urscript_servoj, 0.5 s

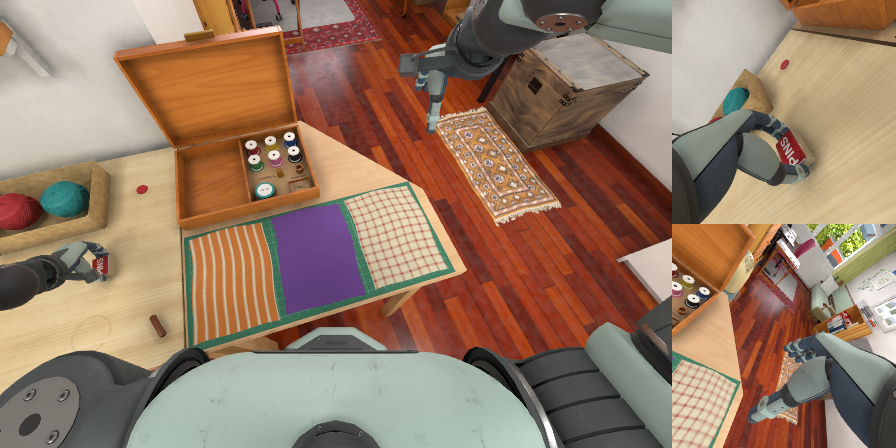R joints 151 30 58 112 65 -12 -12, 489 -144 1067, 0 0 -100, 100 0 0, 81, tips 13 -10 103, 18 89 104, 3 90 105, -11 90 102. L joints 79 113 77 115 32 18 -75, 322 537 769, 0 0 -100, -92 -38 0, 45, tips 12 -10 104, 20 -68 105, 6 -68 105, -9 -34 49. Torso joints 650. Base. Head 0 62. Camera 117 2 1364, 47 0 -88, 0 -100 0
servoj([2.6339, 0.5311, 1.0089, 1.9496, 1.1257, -0.2103, -0.2061]) # right
rq_move(0) # right
set_thumb([0.013, -0.010, 0.103]) # right
set_index([0.018, 0.089, 0.104]) # right
set_middle([0.003, 0.090, 0.105]) # right
set_ring([-0.011, 0.090, 0.102]) # right
servoj([1.3804, 1.9779, 1.3452, 2.0037, 0.5505, 0.3103, -1.3126]) # left
rq_move(113) # left
set_thumb([0.012, -0.010, 0.104]) # left
set_index([0.020, -0.068, 0.105]) # left
set_middle([0.006, -0.068, 0.105]) # left
set_ring([-0.009, -0.034, 0.049]) # left
set_torso([0.650])
set_base([0.000, 0.000, 0.0000])
set_head([-0.0011, 1.0836])

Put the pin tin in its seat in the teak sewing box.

servoj([1.4106, 2.0200, 1.5686, 2.0710, 0.8087, 0.2648, -1.2242]) # left
rq_move(160) # left
set_thumb([0.014, -0.028, 0.102]) # left
set_index([0.019, -0.057, 0.104]) # left
set_middle([0.006, -0.060, 0.103]) # left
set_ring([-0.009, -0.035, 0.047]) # left
set_base([0.000, 0.000, -0.0006])
